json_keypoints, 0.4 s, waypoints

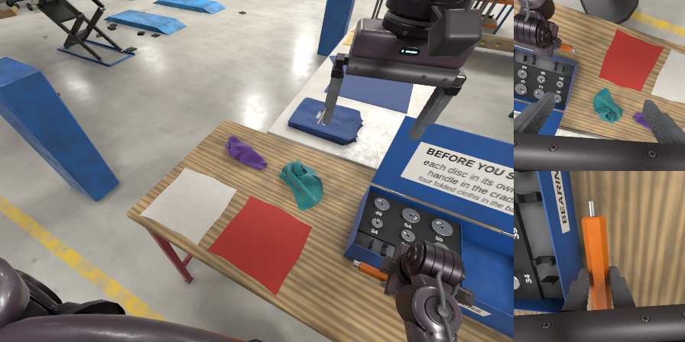R 403 -238 133, 19 -3 -98, -96 19 -20, 24. L 441 -54 550, 0 0 -100, 0 100 0, 110. Base. Head 17 49. Camera 129 21 759, 63 20 -75, 30 -96 0
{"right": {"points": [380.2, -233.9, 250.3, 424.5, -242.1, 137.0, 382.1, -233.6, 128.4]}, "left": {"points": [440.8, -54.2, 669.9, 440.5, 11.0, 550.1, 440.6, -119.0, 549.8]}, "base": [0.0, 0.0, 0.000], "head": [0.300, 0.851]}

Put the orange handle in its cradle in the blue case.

{"right": {"points": [470.7, -295.5, 250.8, 504.9, -302.1, 134.6, 469.8, -294.8, 129.4]}, "left": {"points": [441.3, -53.8, 669.8, 441.1, 11.3, 549.9, 441.1, -118.7, 549.8]}}
